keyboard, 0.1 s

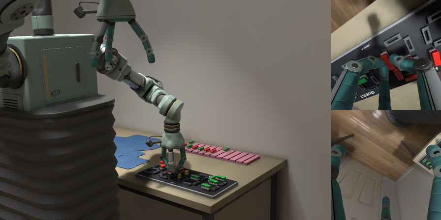R -119 83 1025, 0 100 0, 58 0 81, 142, tips 0 -82 147, 71 41 147, -71 41 147. L 11 541 1475, -1 100 0, -76 0 65, 5, tips 0 14 145, 5 -7 142, -5 -7 143. Base. Camera 590, -1 21 98, 100 3 0

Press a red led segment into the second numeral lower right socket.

L> a1 f2 w1 z38
